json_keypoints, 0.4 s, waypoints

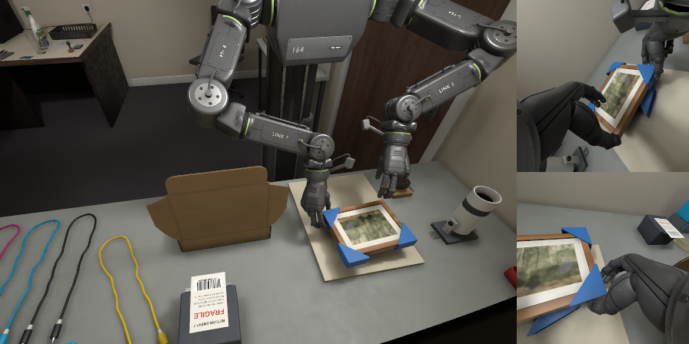R 483 -60 70, 7 39 -92, 76 -62 -21, 40, tips 13 13 105, 20 66 105, 5 66 105, -8 34 56, -18 33 50. L 463 94 145, 1 0 -100, -94 35 -1, 60, tips 13 -3 104, 20 -75 105, 5 -76 105, -8 -33 56, -18 -33 50. Base. Camera 879 -330 650, -72 14 -68, 19 98 0
{"right": {"points": [474.9, -107.3, 180.2, 460.5, -41.8, 76.3, 505.9, -79.1, 63.8], "thumb": [12.7, 13.1, 104.6], "index": [19.8, 65.8, 105.4], "middle": [5.1, 65.6, 105.2], "ring": [-8.3, 33.7, 56.0], "little": [-18.1, 32.8, 50.1]}, "left": {"points": [461.5, 94.9, 264.6, 425.5, 108.3, 144.0, 500.8, 80.4, 145.1], "thumb": [12.7, -2.8, 104.3], "index": [20.3, -75.4, 105.2], "middle": [5.0, -76.0, 105.2], "ring": [-8.0, -33.4, 55.7], "little": [-17.9, -32.7, 50.1]}, "base": [0.0, 0.0, 0.000]}

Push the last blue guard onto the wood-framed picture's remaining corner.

{"right": {"points": [469.2, -113.6, 179.7, 449.9, -44.0, 77.2, 505.1, -89.4, 62.0], "thumb": [12.6, 6.6, 104.7], "index": [19.8, 71.9, 104.9], "middle": [5.1, 71.8, 105.2], "ring": [-8.3, 33.7, 56.2], "little": [-17.9, 32.9, 50.9]}, "left": {"points": [461.7, 95.1, 264.4, 425.4, 108.6, 143.9, 501.2, 80.5, 145.0], "thumb": [12.9, -2.2, 104.2], "index": [20.3, -75.6, 105.2], "middle": [5.0, -76.2, 105.2], "ring": [-8.9, -33.4, 55.8], "little": [-17.7, -32.7, 50.1]}, "base": [-0.2, 0.0, 0.000]}
